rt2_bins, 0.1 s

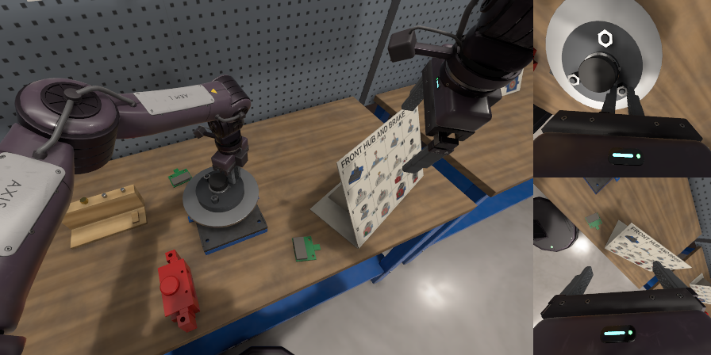R 444 -236 453, 29 0 -96, 94 -19 28, 110. L 611 95 143, 0 0 -100, 88 -47 0, 18. Base. Head 0 50. Camera 133 -1 720, 63 0 -77, 0 -100 0

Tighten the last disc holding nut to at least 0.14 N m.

0 128 128 128 128 128 128 0 128 128 128 128 128 84 255 128 128 128 128 128
